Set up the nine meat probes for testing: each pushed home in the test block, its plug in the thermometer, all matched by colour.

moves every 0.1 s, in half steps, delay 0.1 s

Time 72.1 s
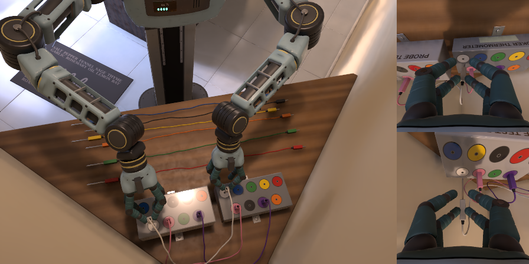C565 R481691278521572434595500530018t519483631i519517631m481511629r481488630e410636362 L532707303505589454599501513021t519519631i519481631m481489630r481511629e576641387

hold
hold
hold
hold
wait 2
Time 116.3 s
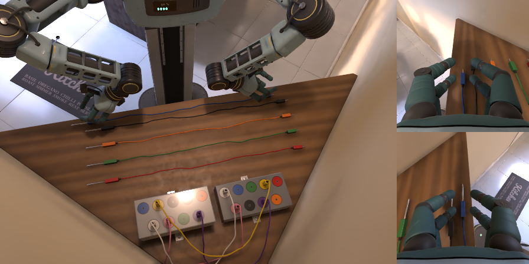C565 R424716360430570486481501598026t519479631i519521631m481521631r481479631e400634368 L574715390586547518521500402026t519521631i519479631m481479631r481521631e578633389

R495514502 L507514504
hold
hold
hold
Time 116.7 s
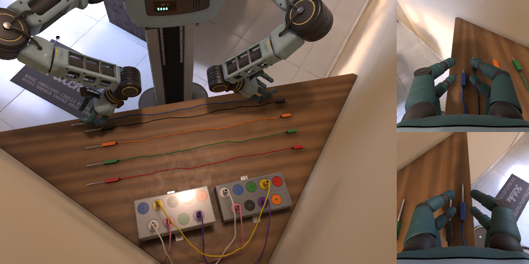C565 R423718360429569486481500598026t519479631i519521631m481521631r481479631e400636367 L575718391587547518520500402026t519521631i519479631m481479631r481521631e578636389

R499506502501498498500t500504500i500497500m500496500r500504500 L500508500t500499500i500501500m500502500r500499500
R499516502t500509497i500485495m500485495r500515495 L498518499497500501500t500493498i500510497m500510497r500490497
R499524502t500503500i500497500m500497500r500503500 L500526500t500499500i500501500m500502500r500499500
R499526502t500511496i500483493m500483493r500517493 L499528502t500492498i500513496m500513496r500487496
R502522501t500498502i500505502m500505502r500495502 L501524503t500501501i500497501m500497501r500503501
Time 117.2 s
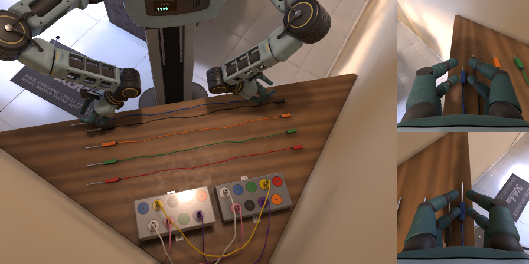C565 R423721360430570486480500598012t519485630i519513629m481513629r481487629e400637367 L575721390586547517520500402018t519518630i519484630m481484630r481517630e577637388

R501520503 L501520503r500503501
R501514503 L501514503
R501508503 L499510502
Rt500499500 Lt500501500
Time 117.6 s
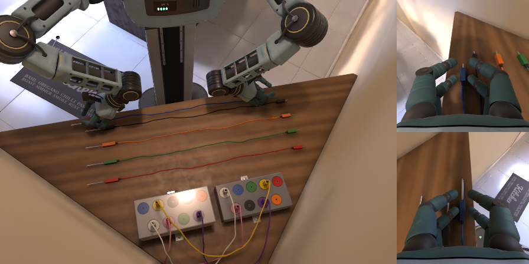C565 R423725360430570486480500598017t519484631i519516631m481516631r481484631e401639366 L575724390586547517520500402020t519518631i519482631m481483631r481518631e576640388

hold
hold
Rm500492500r500508500
Rm500479491r500521491
R499500502m500479490r500521490
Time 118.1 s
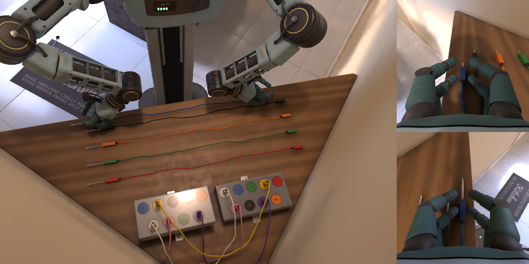C565 R423725360430570486480500598018t519483631i519517631m481514631r481486631e402639366 L575725390586547517520499402021t519519631i519482631m481482631r481518631e576641388

Rm500479489r500521489
hold
Rr500520489
Rm500480489
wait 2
Lm500518494r500482495
Lm500521491r500479491
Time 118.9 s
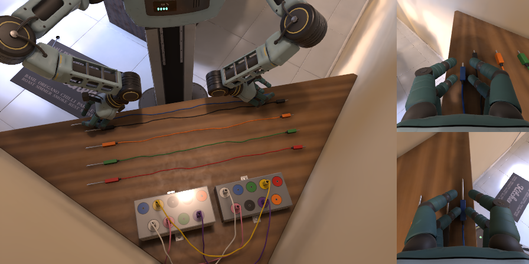C565 R423725360430570486480500598018t519483631i519517631m481511630r481489629e402639366 L575725390586547517520499402021t519519631i519482631m481482631r481518631e576641388

Lm500521490r500479490
Lm500520489r500480489
Lr500480489
hold
hold
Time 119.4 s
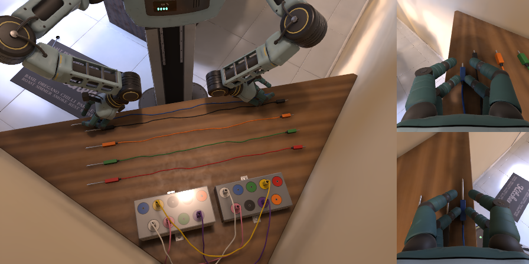C565 R423725360430570486480500598018t519483631i519517631m481511630r481489629e402639366 L575725390586547517520499402021t519519631i519482631m481489629r481511629e576641388

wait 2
R505482503496504494500 L497482501494496504500
R508464502491510487500 L496464500487490509500
R513440504487516478500 L489440499479484514500
R515426505485522472500e441464546 L487426498475478519500
R517416506483524467500e436466557 L484416496470474523500
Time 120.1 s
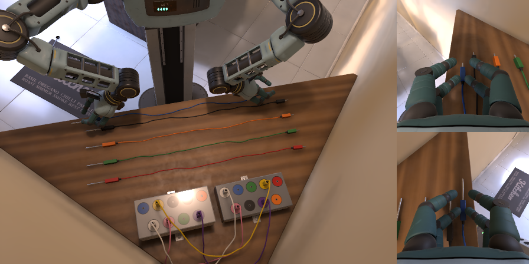C565 R424720359434574486484505599018t519483631i519517631m481511630r481489629e397636369 L574720390583552518524494403021t519519631i519481631m481489629r481511629e580636390

R518412504481526466500 L485412495468472524500
R519412498480526463500 L483412489468472524500
R520416487480528463500 L483416480468472524500
R521422468482528464500 L485426459468472524500
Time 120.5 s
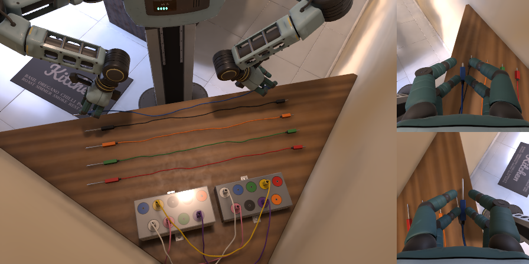C565 R427706360448584486501517599018t519483631i519517631m481511630r481489629e386632379 L571706389572566519540482410021t519519631i519481631m481489629r481511629e589624398

R521428445481528466500 L488436440468472524500
R521432426481528466500 L489446423468472524500
R522434417479526465500 L491450415466472523500
R522436415479526465500 L490450412466472523500
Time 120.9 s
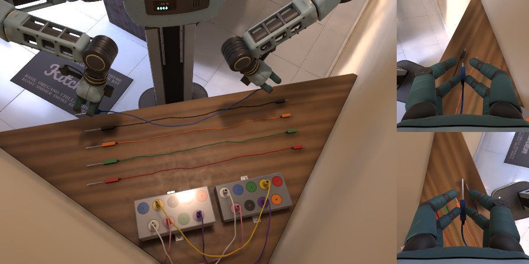C565 R431694352464592484521525594018t519483631i519517631m481511630r481489629e380632387 L568694380558580516558474423021t519519631i519481631m481489629r481511629e595618406

R522436415480526463500 L488450413466474523500
R524436416480526463500e504484502 L488450413466474523500e496488507
R524436416479526462500e507482499 L488452413466474523500
R524436416478526464500 L486452412466474523500
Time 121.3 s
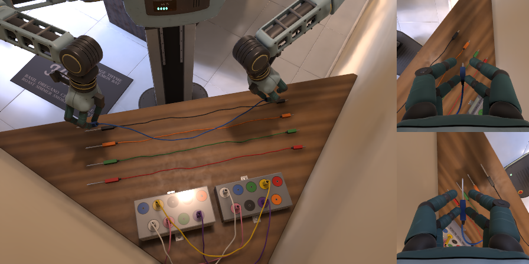C565 R435683337481596478541528587018t519483631i519517631m481511630r481489629e379630388 L565686364544589508573469439021t519519631i519481631m481489629r481511629e596616408

R524438416478526464500 L486454412466474523500
R526440417479526465500 L487456415466474523500
R526444421480524468500 L488458418469474522500
R526452430483522471500 L489464428472478520500
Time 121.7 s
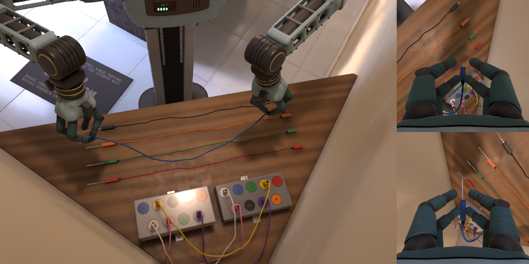C565 R439673322497595468560527575018t519483631i519517631m481511630r481489629e381627387 L562678349531595497585471457021t519519631i519481631m481489629r481511629e595615408

R524464443485518477500 L493472438476482517500
R518478464490512484500 L495484462
R510490485
R504496497 L499498497
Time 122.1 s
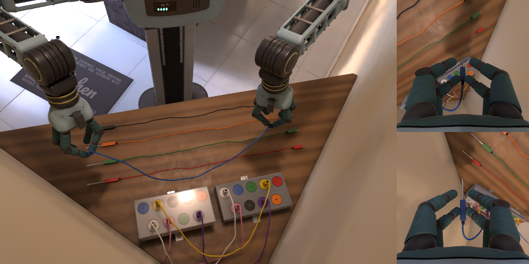C565 R443666311506592460572523565018t519483631i519517631m481511630r481489629e384626384 L560673337522597487593475471021t519519631i519481631m481489629r481511629e593615407

L501498503497500501500
hold
hold
L501500503
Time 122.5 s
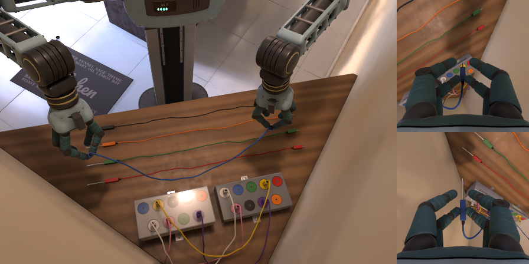C565 R444666310507591459573523565018t519483631i519517631m481511630r481489629e384626384 L560673336521597485593475472021t519519631i519481631m481489629r481511629e594615407

hold
R504498502498500499500 L500500500
R513496487496504494500 L502498483496496504500
R529494470495508488500 L501496462489492508500
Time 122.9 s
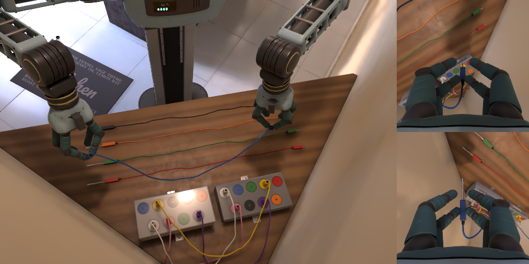C565 R444666310507591459573523565018t519483631i519517631m481511630r481489629e384626384 L560673336521597485593475472021t519519631i519481631m481489629r481511629e594616407

R547496447490512484500 L504498439485486513500
R562498435489514481500e547482461 L505500422482484513500
R576502424487516478500e556482454 L508502408479482514500
R584502417486518475500 L510504400476482517500
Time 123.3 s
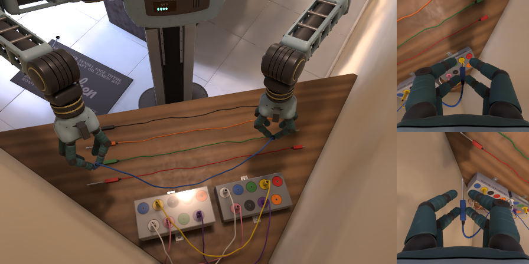C565 R450665302512589455578520560018t519483631i519517631m481511630r481489629e388624380 L560673327517597480596479480021t519519631i519481631m481489629r481511629e592617404

R589504412485520472500 L508504394473480518500
R592504410483520471500 L507504392471480517500
R592504410483520471500 L506504389471480517500
R594504411483520471500 L502504389473480518500
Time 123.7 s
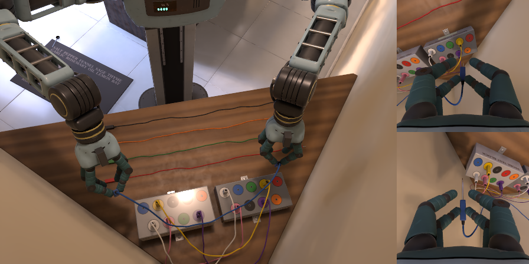C565 R464666287519583447586512549018t519483631i519517631m481511630r481489629e400623371 L561674309510595469599487493021t519519631i519481631m481489629r481511629e586622397

R590508418484518474500 L479510394474482516500
R586512431485516477500 L455520402477484515500
R564512454488512483500 L433544428482488509500
R536508482492508489500 L423562462487490507500
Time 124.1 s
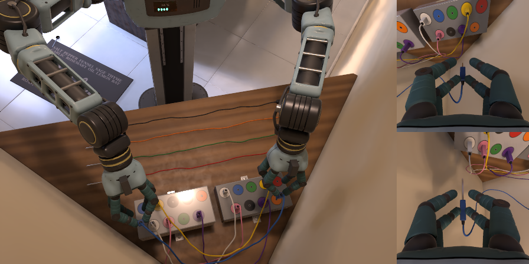C565 R480667272524575438592502539018t519483631i519517631m481511630r481489629e414625363 L559675290505590457600497505021t519519631i519481631m481489629r481511629e574628389

R496500530494508495500e483490507 L428558518492492503500
R465494574497506496500e435478528 L441538569496494500500e551472523
R443490606498506499500e406474545 L458514606497494501500e577448538
R438496614500506500500 L469506621500494500500
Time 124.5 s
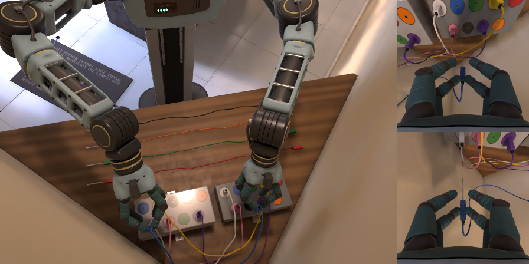C565 R482668273524571434594499534018t519483631i519517631m481511630r481489629e414624363 L547685288505588453599500511021t519519631i519481631m481489629r481511629e571631387

R448526595500506500500 L478528598502494501500
R464562563 L487556567502496501500
R481588529 L494580530
R494594508 L500584509
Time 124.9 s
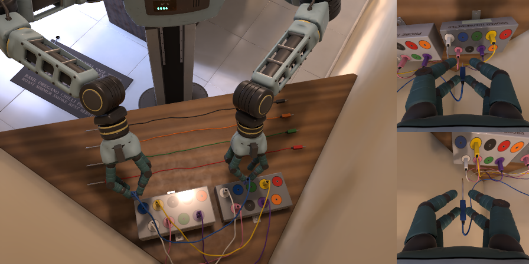C565 R473671289523570433595499531018t519483631i519517631m481511630r481489629e399624371 L542688305507588452599500514021t519519631i519481631m481489629r481511629e581624393

R500584500 L502576501
R502570501502500501500 L502562501
R501552503 L502544501
R501536503 L502532501
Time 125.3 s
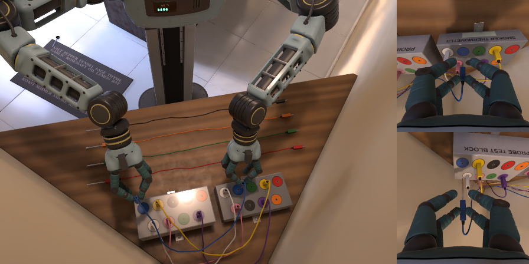C565 R473686289522571433595499531018t519483631i519517631m481511630r481489629e399630369 L542702305506588453599500514021t519519631i519481631m481489629r481511629e581630392

R500522500e504520493 L502520501
R500512500
L501504503
hold
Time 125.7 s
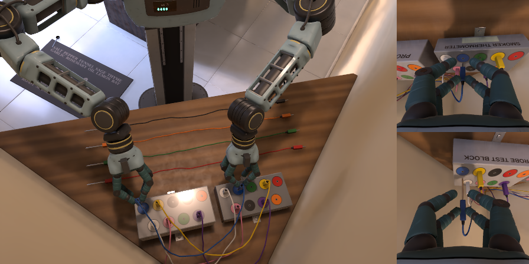C565 R473691289522572434595499531018t519483631i519517631m481511630r481489629e399633368 L542707305506588453599500514021t519519631i519481631m481489629r481511629e580632391

R501498503
L501498503
hold
R501500503 L501500503
R502510505 L501506503
R503520508 L503512504
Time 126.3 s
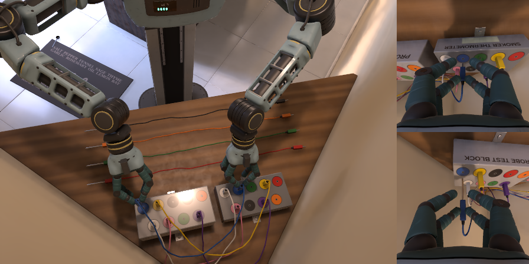C565 R472692289522572434595499531018t519483631i519517631m481511630r481489629e399633368 L542707305506588453599500514021t519519631i519481631m481489629r481511629e580632391

R503524508499502502500 L503516504
R502520505 L501516503
R501518503 L501514503
R501518503 L501510503
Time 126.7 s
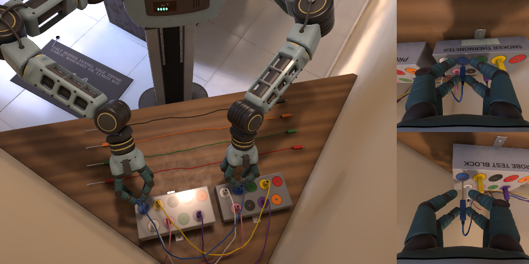C565 R473695290521572433595500530018t519483631i519517631m481511630r481489629e400635368 L542709305506588453599500514021t519519631i519481631m481489629r481511629e580633390

R501522503 L500508504
R501524503 L501510503
R501526503e502522496 L501510503
R501528503e502524496 L502512501502500501500
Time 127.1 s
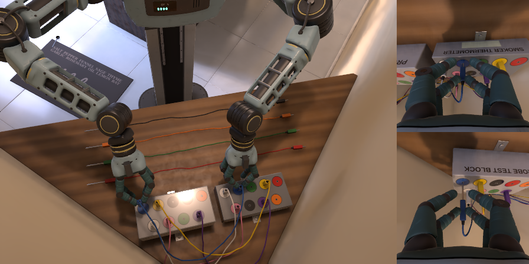C565 R473699290521571433595500530018t519483631i519517631m481511630r481489629e400636367 L542711306506588453599501514021t519519631i519481631m481489629r481511629e580634390

R502526501e502526496 L501512503
R502520501e501516498
R502514501e504508497 L501508503
hold
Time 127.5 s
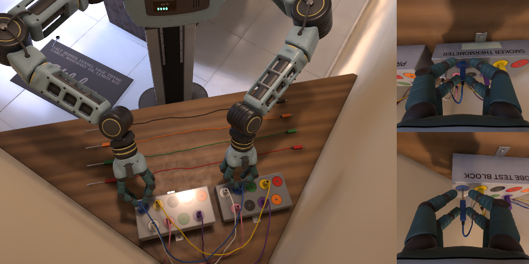C565 R473703290521571433595500530018t519483631i519517631m481511630r481489629e400640366 L542712306506588453599501514021t519519631i519481631m481489629r481511629e580635390

hold
hold
Rm500490495r500510495 L502504501m500510495r500490495
R500502500m500501500r500500501 L502502501m500500501r500500501
R500500500t500498500i500502500m500502500r500498500 L502500501t500502500i500498500m500498500r500502500
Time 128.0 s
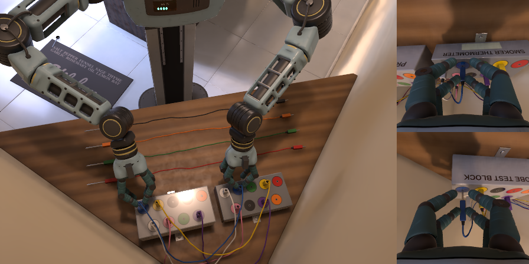C565 R473703290521571433595500530018t519483631i519517631m481511629r481489629e400640366 L542712306506588453599501514021t519519631i519481631m481489629r481511629e580635390

R499498502t500496500i500504500m500504500r500496500 Lm500498500r500502500
R501496503i500503500 L499496502
R500494504
R501486503m500504501r500496501 L501484503
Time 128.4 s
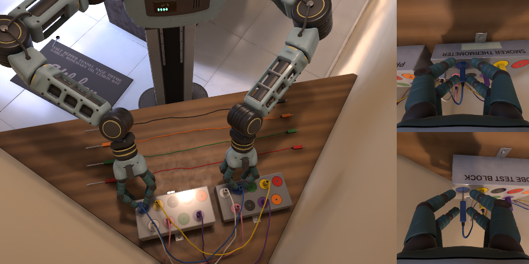C565 R473704289521572433595500530024t519480631i519520631m481515629r481485629e400640366 L543712305506588454599501514025t519521631i519480631m481486629r481514629e580635390

R501480503m500504501r500496501 L502476501501502498500
R502474501m500504501r500496501 L503476499e494488499
R502472501m500503501r500497501 Lm500497500r500503500
R503470499 Lm500495501r500505501
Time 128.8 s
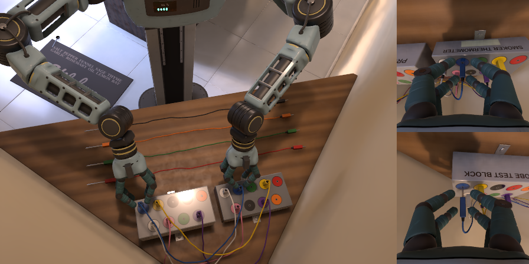C565 R473701289521571433595500530026t519479631i519521631m481519630r481481630e400639367 L543709305506588454599500513025t519521631i519480631m481486629r481514629e580634390

R503472499 Lm500495502r500505502
R502480501r500499500 Lm500496502r500504502
Rm500501500 Lm500497501r500503501
hold
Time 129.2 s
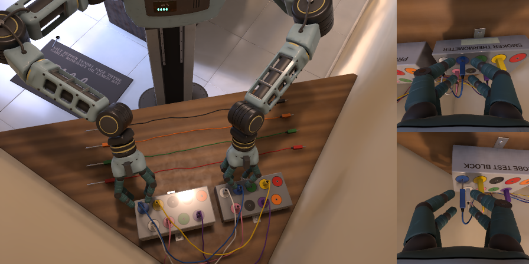C565 R473697289521572433595500530026t519479631i519521631m481520631r481480631e400638367 L543709305506589454599500513025t519521631i519480631m481481630r481519631e579633390

hold
Lr500501500
Rt500505500i500495500m500495500r500504500 Lt500495500i500504500m500504500r500496500
hold
Rt500505500r500504500 Lt500495500i500504500m500504500r500496500
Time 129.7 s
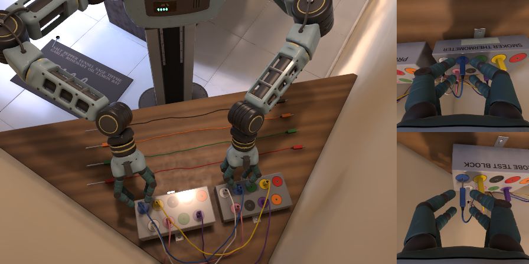C565 R473696289521571433595500530021t519481631i519519631m481519631r481481631e400638367 L543709305506589454599500513021t519518631i519481631m481481631r481519631e579633390

Rt500506500i500495500m500495500r500504500 Lt500495500i500504500m500504500r500496500
Rt500505500i500495500m500495500r500504500 Lt500495500i500504500m500504500r500496500
Rt500506500m500495500r500504500 Lt500495500i500504500m500504500r500496500
Rt500506500i500495500m500495500r500504500 Lt500495500i500504500m500504500r500496500
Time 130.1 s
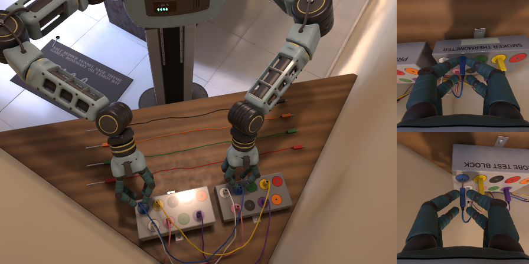C565 R473696289521571433595500530009t519488631i519513631m481513631r481485631e400638367 L543709305506589454599500513010t519512631i519486631m481486631r481514631e579633390

Rt500506500i500495500m500495500r500504500 Lt500495500i500504500m500504500r500496500
Rt500505500i500495500m500495500r500504500 Lt500495500i500504500m500504500r500496500
Ri500495500m500495500r500504500 Lt500496500i500504500m500504500r500496500
Ri500495500m500499500r500504500 Lt500497500i500504500m500504500r500496500
